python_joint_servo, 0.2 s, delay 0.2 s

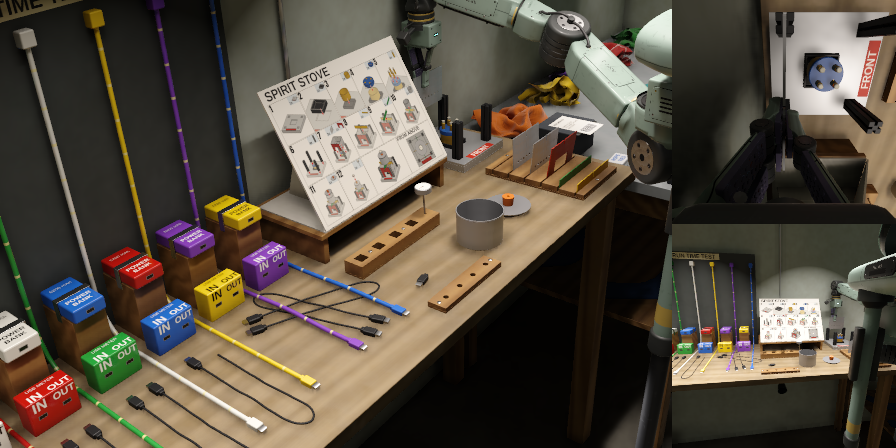R joints 22 113 -89 46 -74 107 -74, 868 25 1046, 0 0 -100, -99 -17 0, 1. Torso joints 618. Base. Camera -483 1326 1703, 70 -52 -49, -63 -78 -8
arm.servo_j([0.391, 1.974, -1.550, 0.797, -1.290, 1.861, -1.291])
arm.gripper.move(0.001)
torso.move(0.618)
base.move(0.000, 0.000, 0.000)

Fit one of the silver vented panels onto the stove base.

arm.servo_j([0.414, 1.953, -1.551, 0.849, -1.292, 1.833, -1.268])
arm.gripper.move(0.000)
